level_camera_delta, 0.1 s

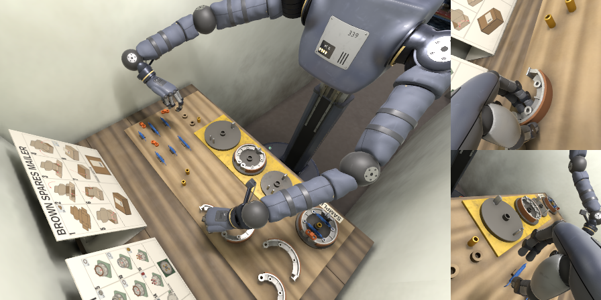R -189 656 644, 15 97 -19, 91 -21 -36, 31, tips 15 24 124, 24 70 125, 7 70 126, -10 41 66, -21 39 59. L -1 772 210, 0 100 0, 98 0 -18, 19, tips 15 -31 124, 24 -65 125, 6 -64 125, -10 -40 65, -22 -39 59. Base. Camera 800, 3 83 55, 100 -3 0

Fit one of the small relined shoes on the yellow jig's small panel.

R500500500t500499500i500499500m500501500r500500500l501500499 L500490500500501500484t502477492i498511497m499511495r500500497l501499497 B500500500
